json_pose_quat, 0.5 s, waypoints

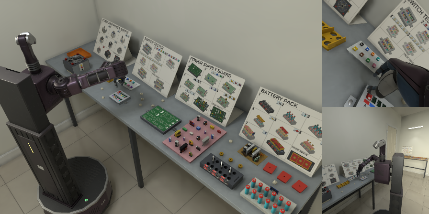R 504 -184 58, -10 4 -99, 93 -35 -10, 15, tips 13 21 104, 13 62 107, 5 36 62, -8 34 55, -17 33 50. Base. Camera -810 -1262 1210, 67 39 -64, 45 -89 -6
{"arm": {"position": [0.504, -0.184, 0.058], "rotation": [0.042, -0.821, -0.569, 0.029], "gripper": 0.015, "thumb": [0.013, 0.021, 0.104], "index": [0.013, 0.062, 0.107], "middle": [0.005, 0.036, 0.062], "ring": [-0.008, 0.034, 0.055], "little": [-0.017, 0.033, 0.050]}, "base": [0.000, 0.000, 0.000]}

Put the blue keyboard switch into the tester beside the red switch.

{"arm": {"position": [0.641, -0.157, 0.056], "rotation": [0.003, -0.819, -0.574, -0.001], "gripper": 0.013, "thumb": [0.013, 0.022, 0.104], "index": [0.013, 0.057, 0.106]}}
